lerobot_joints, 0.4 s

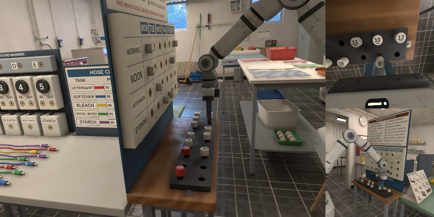R joints 8 30 103 1 48 -15, 584 -73 917, 0 1 -100, 11 -99 -1, 25. Torso joints 462. Camera 400 917 1249, 36 -89 -28, -93 -36 -7
{"j1.pos": 8.1, "j2.pos": 29.5, "j3.pos": 102.7, "j4.pos": 0.6, "j5.pos": 48.0, "j6.pos": -15.0, "grip.pos": 23, "t1.pos": 462.1}

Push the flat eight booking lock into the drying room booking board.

{"j1.pos": 7.0, "j2.pos": 17.9, "j3.pos": 113.5, "j4.pos": 3.9, "j5.pos": 33.7, "j6.pos": -14.4, "grip.pos": 0, "t1.pos": 462.1}
